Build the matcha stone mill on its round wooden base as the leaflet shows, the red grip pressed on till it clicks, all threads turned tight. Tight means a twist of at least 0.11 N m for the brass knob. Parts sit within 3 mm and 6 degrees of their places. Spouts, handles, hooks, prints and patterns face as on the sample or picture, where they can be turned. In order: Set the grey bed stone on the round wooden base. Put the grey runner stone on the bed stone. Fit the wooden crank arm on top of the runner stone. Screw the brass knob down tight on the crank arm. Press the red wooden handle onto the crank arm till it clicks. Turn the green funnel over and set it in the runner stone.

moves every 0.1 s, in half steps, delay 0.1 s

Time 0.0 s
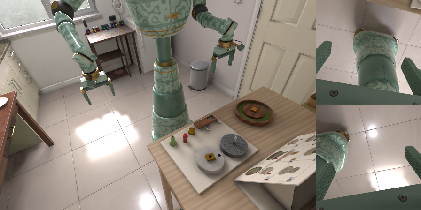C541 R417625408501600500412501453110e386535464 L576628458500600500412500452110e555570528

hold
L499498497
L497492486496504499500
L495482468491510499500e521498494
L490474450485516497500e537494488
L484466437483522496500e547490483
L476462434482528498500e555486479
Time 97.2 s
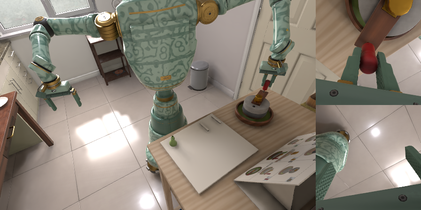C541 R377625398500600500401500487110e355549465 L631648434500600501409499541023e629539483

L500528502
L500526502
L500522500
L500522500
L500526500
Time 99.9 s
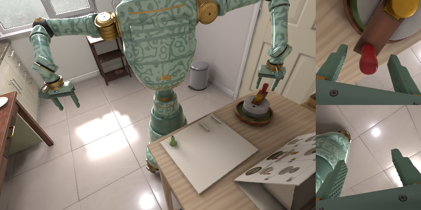C541 R381626397500600500401500487065e355550463 L631652434500600500409499541064e630544483

R599518481 L500488500
R606518480 L500472500
R608518481 L500446500
R608518481 L496422499
R608520481 L480412491
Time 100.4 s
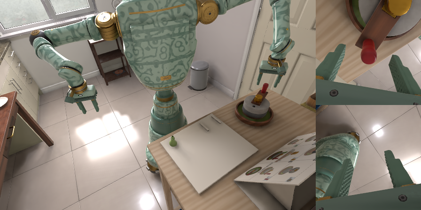C541 R409631392500600500401500486050e357559444 L631644433500600500409500541069e629538483

R608520481e541544405 L461416484
R608518481 L444436476
R608518479 L435460472
R608518481 L446480477
R609518481 L465490483
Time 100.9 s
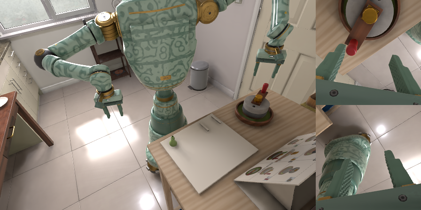C541 R438636387500600500401500487050e370571418 L618627428500600500409500541069e624524482

R609518481 L483496492
R609518481 L494500499
R608518481
R605518482
R608522481
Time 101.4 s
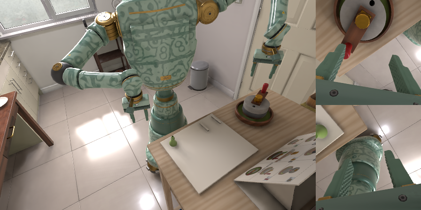C541 R467641382500600500401500487050e394579398 L615626427500600500409500541069e624524480

R606528480
R599540483
R590552485
R571568486
R550576489
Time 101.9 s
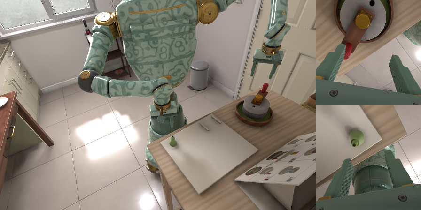C541 R494652377500600500401500487050e421587390 L615626427500600500409499541069e624524480

R526566494
R507544498
R498522500
hold
R498500500500500500500
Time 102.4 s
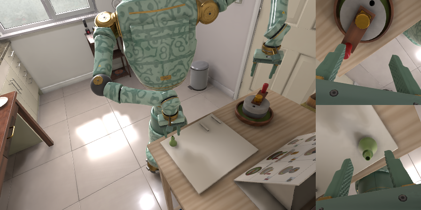C541 R499664376500600500401500487050e430595393 L615626427499600500409499541069e624524480

hold
R498500501
R499510504
R501522506
R502536507
R502544507
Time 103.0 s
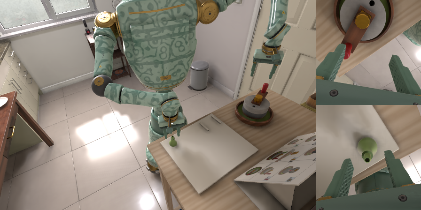C541 R499667377500600500401500487050e430596394 L615626427499600500409499541069e624524480

R501540504
R498528501
R498514501
hold
hold
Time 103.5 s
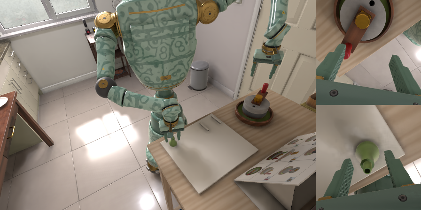C541 R499675377500600500401500487050e432600397 L615626427499600500409499541069e624524480

hold
hold
R500500500500500500466
hold
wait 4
R500486500
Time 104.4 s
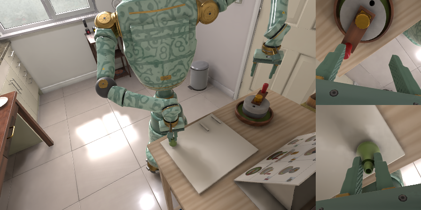C541 R499675377500600500401500487019e432600397 L615626427499600500409499541069e624524480

R500468500
R500444500
R501422502501500496500 L498498500
R503404503500500490500 L487498495499500506500
R507398504502500484500 L472496489499500514500
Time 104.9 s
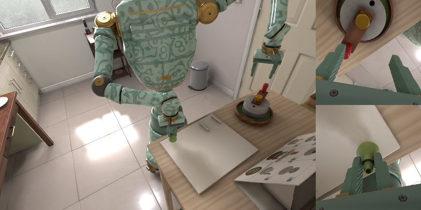C541 R500664377501600500401501486019e429595394 L615626426499600500409499541069e624524480

R511394507504500474500 L445494479496500526500
R514398510507500463500 L423492469495500538500
R516414512509500455500 L408488462493500546500
R518432512507500452500e441520525 L401486458493500548500
R518446512508500450500 L399484457492500550500
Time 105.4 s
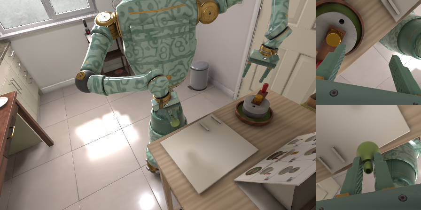C541 R503638380529596504405529487019e415588392 L599625420473596497412476541069e627533481

R518456512508500450500 L399484457492500551500
R518464512508500450500 L400484455492498551500e508670510
R518468512508500450500 L401482458492498550500e488690505
R516470512506500448500 L404480456492500550500e473660485
R514470512506500448500 L402480456492500550500
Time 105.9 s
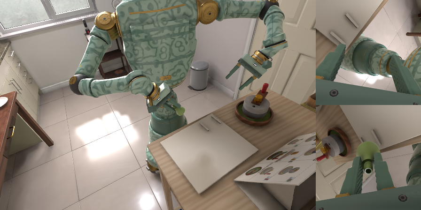C541 R508626383568573510428568491019e403597402 L572620408432573490431442544069e630570482

R512468511508500450500 L399480457492500550500
R513466513508500450500 L403480458492500550500
R513468513506500450500 L407478459494498550500
R511468513506500450500 L409478460494498550500
R510468511507500452500 L415478461493498548500
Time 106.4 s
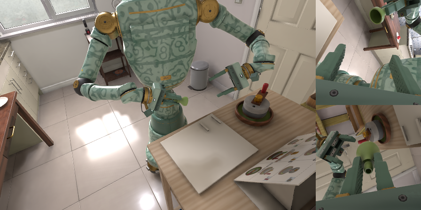C541 R511617386593534514466594496019e398609415 L546615396407534488464420549069e618600473

R506472510506500458500 L422482465494498544500
R504478507506500468500 L444486474494498532500
R505486505503500480500 L466492486497498520500
L485496494
R501498502500500498500 L496500499500500502500
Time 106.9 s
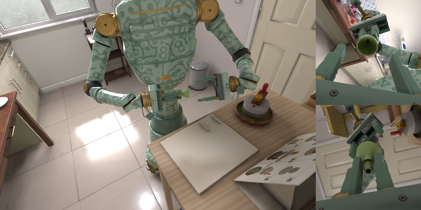C541 R512611388599501514499600501019e402619426 L528610388401501486492415553069e602616466

hold
hold
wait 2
L501500502
hold
hold
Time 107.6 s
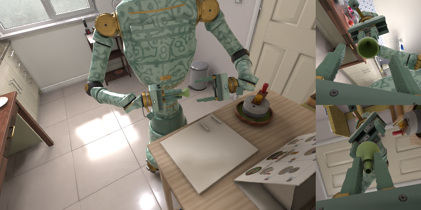C541 R513611388599500514499600501019e403619426 L528611388401500486493415553069e601617466

hold
L487500501
L473502502
L459502500
L451502499500498500500
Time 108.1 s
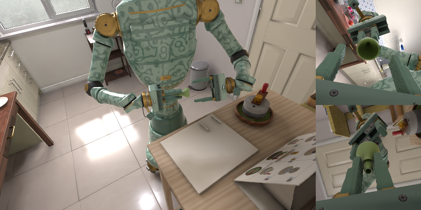C541 R513611388599500514499600501019e403619426 L524611388401500486493415553069e600617465

L456500496
L468498496
L484498498
hold
hold
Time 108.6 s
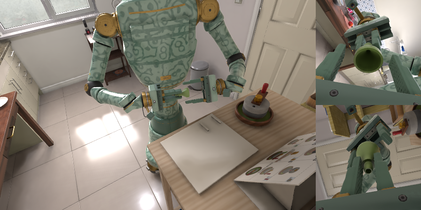C541 R513611388599500514499600501019e403619426 L515611387401500485492415553069e595620463

L500500502500500500468
hold
hold
hold
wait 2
R500500502500500500540
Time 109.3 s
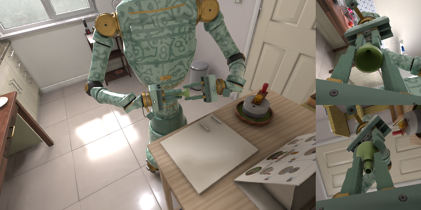C541 R513611388599500514499600501019e403619426 L515611388401500485492415553040e595620463

R500500502500500500540
R500500500500500500529
hold
R500498500
hold
R492498500
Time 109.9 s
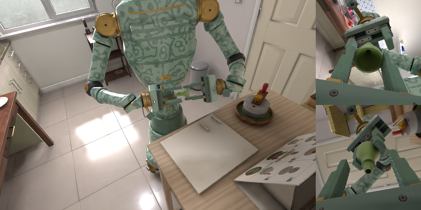C541 R513611388599500514499600501062e403619426 L515611388401500485492415553040e595620463

R478500499
R454500495 L506502501500500498500
R426500491 L517504506500500492500
R414506490498500508500 L536510511503500480500
R412514489496500524500 L560518516506500468500
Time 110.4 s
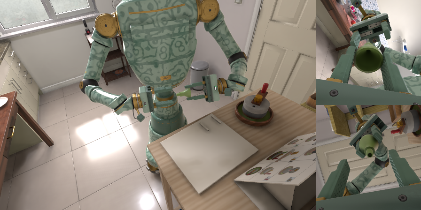C541 R500611386599501514498600501062e396617429 L518612388401505485488416552040e597619463

R422520490496500534500 L579524521505500460500
R432524490495500538500 L593526524505502454500
R440526492495498538500 L597528525508502450500
R442526492495498538500 L599528526508500450500e557424520
R442524492493500537500 L599528526508500450500
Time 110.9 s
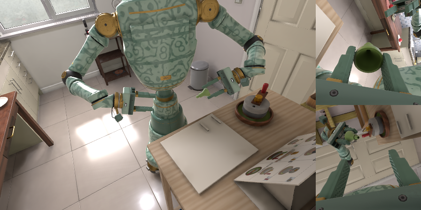C541 R481617383593533513467594496062e380603428 L541619394411544487455424547040e616602468

R446522493494500535500 L601528526508502450500
R456518496497500530500 L603526527508502450500
R468512496497500520500 L603526525506502450500
R482506498499500512500 L605526527506500450500
L605524527508500450500
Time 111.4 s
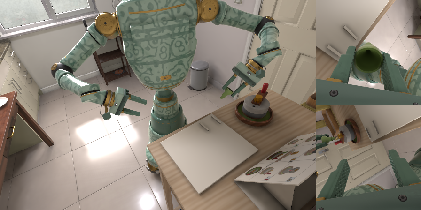C541 R469622382582556511444583493062e373592427 L569626401440579491426449543040e627582473

R500500500 L606522528508502449500
R500500500 L607520526508502449500
L605528527508500450500
L601538526507500452500
L585554522505500460500
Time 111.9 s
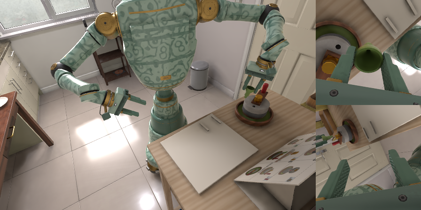C541 R469622382581557511443582493062e373592426 L597633408481598497410484541040e630570477

L560570514503500472500
L531568509502500484500
L511552505502500492500
L502530500
hold
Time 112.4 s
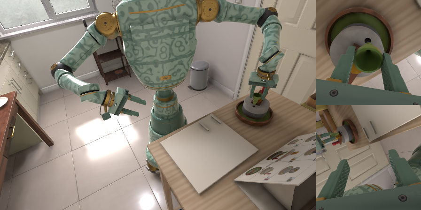C541 R469622382581557511443582493062e373592426 L608648411500600500409500541040e629573478

L498502501
L498500501
hold
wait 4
L500506500
L502512499
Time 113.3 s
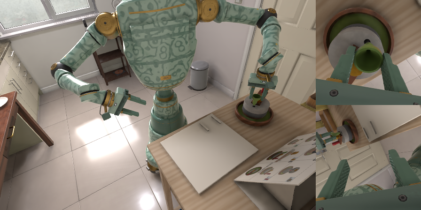C541 R469622382581557511443582493062e373592426 L608649411500600500409500541040e629574478

L502514499499500498500
L502514500
L500514500500500500500
L500514500
L500514500
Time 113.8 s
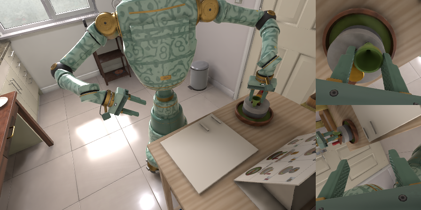C541 R469622382581557511443582493062e373592426 L609653411501600500409501541040e628577477

L500512500
L500506502
L500502502
hold
L500500500
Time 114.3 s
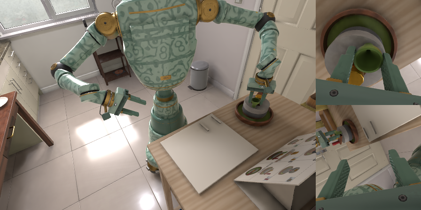C541 R469622382581557511443582493062e373592426 L609655411501600500409501541040e628578477

L500500500500500500522
hold
hold
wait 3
L500498500
L500488500
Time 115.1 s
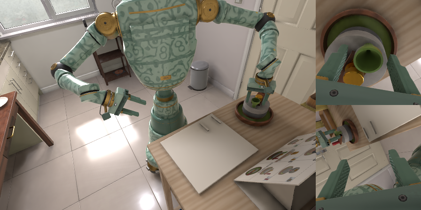C541 R469622382581557511443582493062e373592426 L609655411501600500409501541062e628578477

L500472502
L500448502
L499430504
L496424526
L491430553
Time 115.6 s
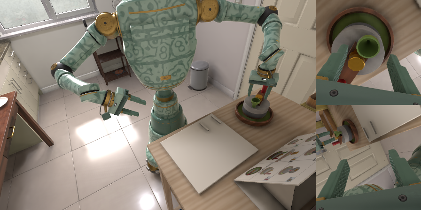C541 R469622382581557511443582493062e373592426 L609645411501600499409501541062e630572478

L488448577
L484470591
L482484599501500502500
L482492601
L484496593501500502500
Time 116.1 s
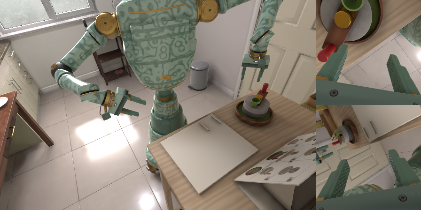C541 R469622382581557511443582493062e373592426 L605633433501600499409501541062e629539487

L486496583
L492498560
L495500536
L498500518
hold
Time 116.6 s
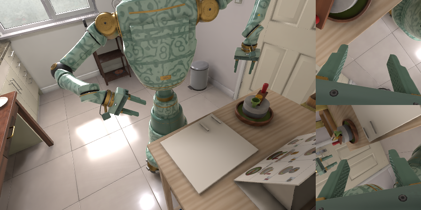C541 R469622382581557511443582493062e373592426 L602633450500600500409500541062e622524493

hold
hold
hold
hold
hold
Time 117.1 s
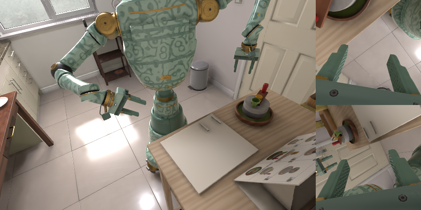C541 R469622382581557511443582493062e373592426 L602633450500600500409500541062e622523493

hold
hold
hold
hold
hold
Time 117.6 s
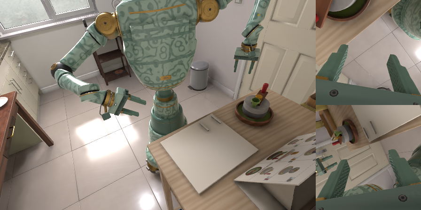C541 R469622382581557511443582493062e373592426 L602633450500600500409500541062e622523493

done
